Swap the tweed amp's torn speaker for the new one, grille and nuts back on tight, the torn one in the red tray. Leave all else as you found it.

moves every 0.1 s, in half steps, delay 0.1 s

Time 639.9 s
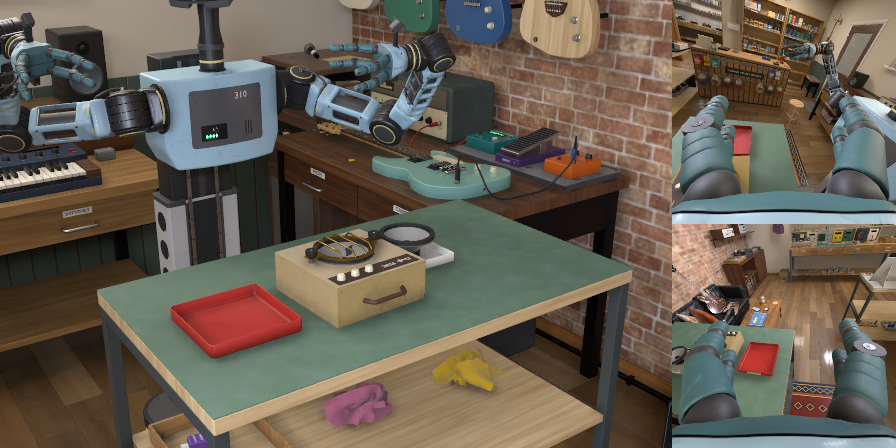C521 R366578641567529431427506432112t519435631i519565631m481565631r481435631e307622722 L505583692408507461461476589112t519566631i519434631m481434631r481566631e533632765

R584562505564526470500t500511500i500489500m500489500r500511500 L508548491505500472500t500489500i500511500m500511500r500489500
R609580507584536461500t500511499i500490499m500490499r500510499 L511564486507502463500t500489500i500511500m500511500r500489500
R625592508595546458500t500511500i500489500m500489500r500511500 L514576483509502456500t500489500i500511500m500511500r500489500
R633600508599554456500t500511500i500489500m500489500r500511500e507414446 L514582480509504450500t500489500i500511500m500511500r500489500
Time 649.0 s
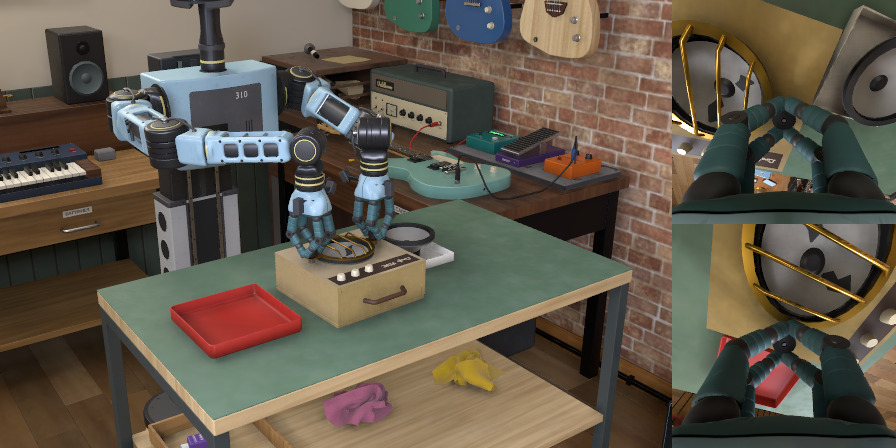C521 R485668644500600500586500448000t519500628i519508632m481503629r481493631e411617665 L519668669500600500563500577000t519506630i519496630m481494631r481504630e518633743

hold
hold
R497500503500502500500t500511494i500473483m500479486r500527483 L499502501500502500500
R497500503500512500500t500505497i500480488m500486491r500520488 L499502501500510500500t500492496i500513492m500515492r500486492
R497500503500550500500t500494501i500494495m500500498r500505496 L499502501500548500500t500501499i500500498m500502497r500500498
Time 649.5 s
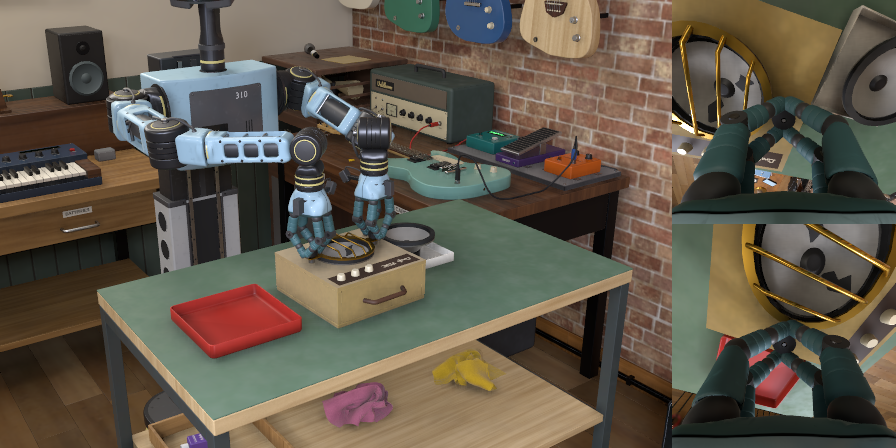C521 R485668644500600500585500448000t519500628i519508632m481503629r481493631e411617665 L519668669500600500564500577000t519506630i519496630m481494631r481504630e518633743

R499502501500594500500t500486503i500505499m500510502r500493500 L497502503500592500500t500508501i500491501m500492500r500509501
R499500501500628500500t500486503i500508500m500511502r500492500 L497500503500628500500t500508501i500490501m500491501r500509501
R497500503500646500500 L497500503500646500500m500493501
R497500503500654500500 L500500503500652500500r500504500
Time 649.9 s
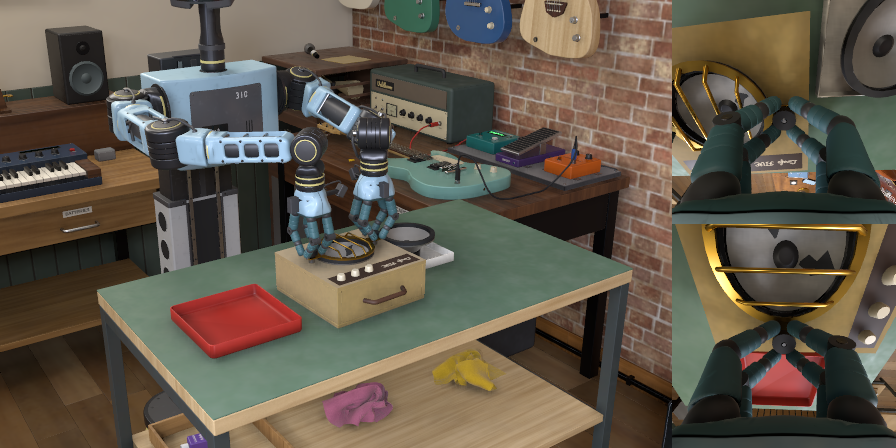C521 R485668644500600500554500416009t519487630i519512631m481512630r481488631e411617665 L518668669500600500591500542009t519513631i519488631m481488631r481512631e518632744

R497502503500656500500e504508504 L500500503500654500500
R496502502500658500500 L499500501500656500500
R497502503500658500500 L499500501500656500500e501486499
R499502501499658499500 L499502501500656500500
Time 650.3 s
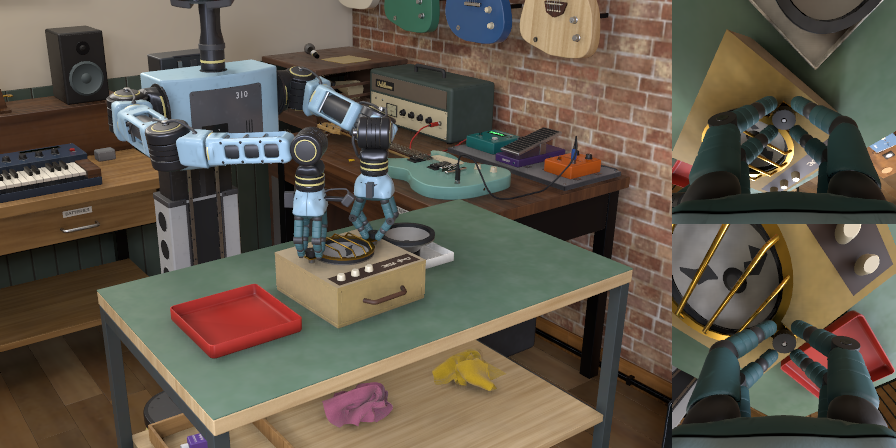C521 R485668644500600500476500403014t519485631i519515631m481515631r481485631e411618666 L519668669500600500593500463013t519515631i519485631m481486631r481514631e520629744

R499500501499658499500 L497502503500656500500
R499500501500658500500 L499500501500656500500
R497500503500658500500 L499500504500656500500
R497502503500658500500 L499500504500654500500
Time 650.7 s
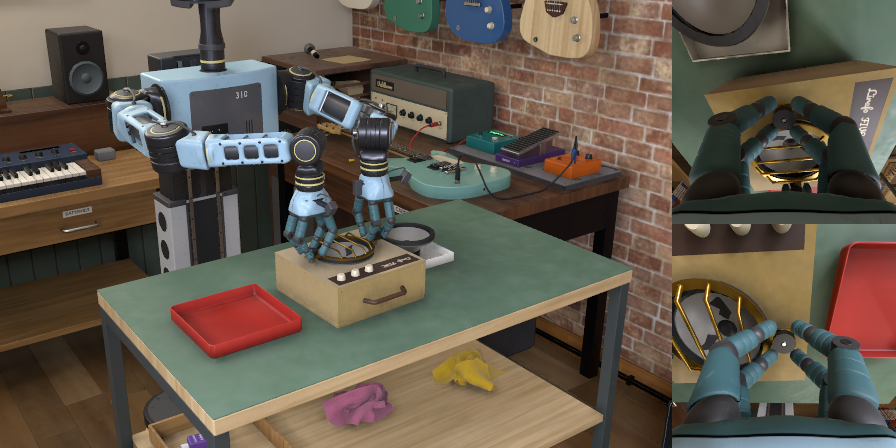C521 R485668644500600500408500462014t519485631i519515631m481515631r481485631e411619666 L518668669500600500527500404013t519515631i519485631m481485631r481515631e521627744

R497502503500658500500 L499500504500656500500
R497502503500658500500 L499500501499656501500
R497502503500658500500 L499502501499656501500
R497502503500658500500 L499502501499656501500
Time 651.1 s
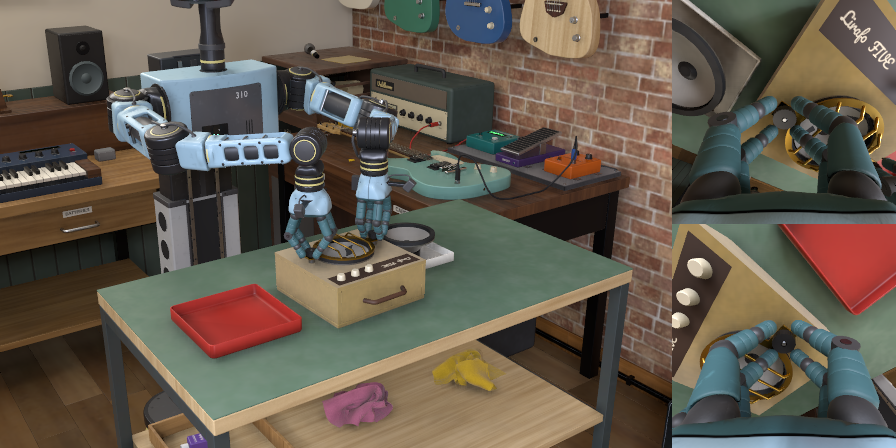C521 R485668644500600500409500542014t519485631i519515631m481515631r481485631e411620666 L519668669500600500449500414013t519515631i519485631m481485631r481515631e522625745

R499500501500658500500 L499500501500656500500
R499500501500658500500 L499500501499656499500
R499500501500658500500 L497500503499656499500e500496500
R497502503500658500500 L499500504500654500500
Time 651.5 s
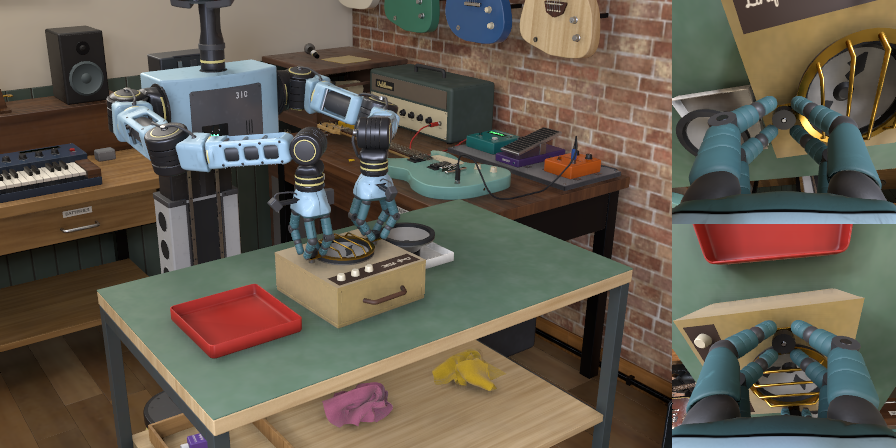C521 R485668644500600500460500591014t519485631i519515631m481515631r481485631e411620666 L518668669500600500405500468013t519515631i519485631m481485631r481515631e522624745

R497502503500658500500 L499502504500654500500
R497500503500658500500e509508505 L500502503500656500500
R497500503500658500500 L499502501500656500500
R496502502500658500500 L499500501500656500500
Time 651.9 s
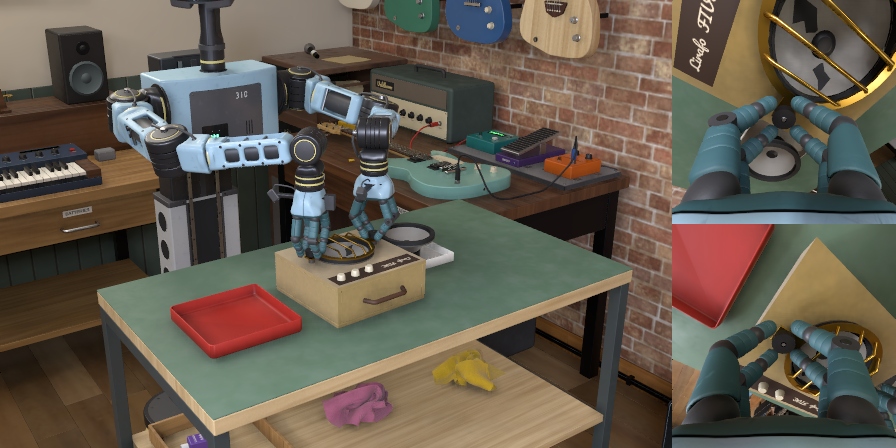C521 R485668644500600500540500592014t519485631i519515631m481515631r481485631e411621666 L519668669500600500412500547013t519515631i519485631m481485631r481515631e523623745

R497502503500650500500 L499500501500648500500
R499502501500612500500 L499500501500610500500
L499500501500566500500
R499500501500530500500
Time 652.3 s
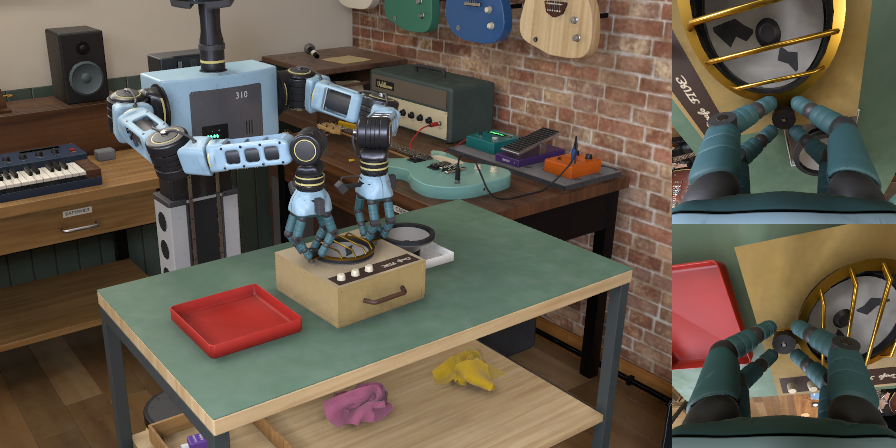C521 R485668644500600500591500542014t519485631i519515631m481515631r481485631e412623666 L519668669500600500464500593013t519515631i519485631m481485631r481515631e523622746

hold
R496500502
hold
hold
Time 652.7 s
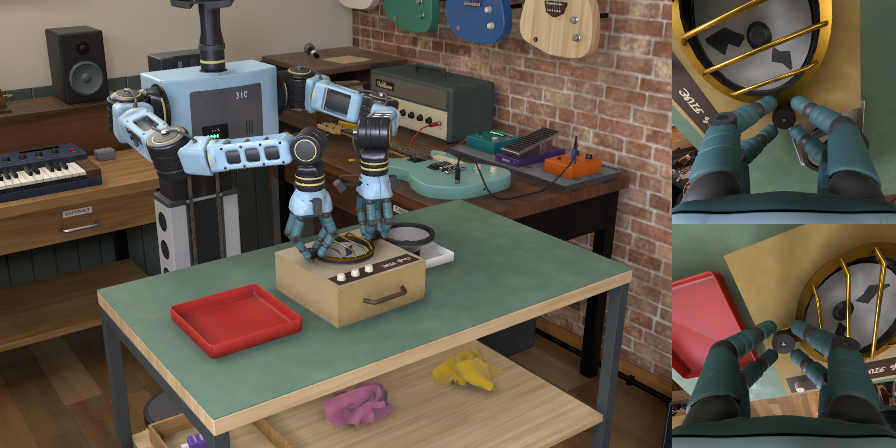C521 R485668644500600500594500535014t519485631i519515631m481515631r481485631e412623667 L519668669500600500472500596013t519515631i519485631m481485631r481515631e523622745

Rt500504500i500495500m500495500r500505500 L497502503t500495500i500505500m500505500r500495500
L496502502
Rt500504500i500495500r500505500 Lt500495500i500505500m500505500r500495500
Rt500504500i500495500m500495500r500505500 Lt500495500i500505500m500505500r500495500
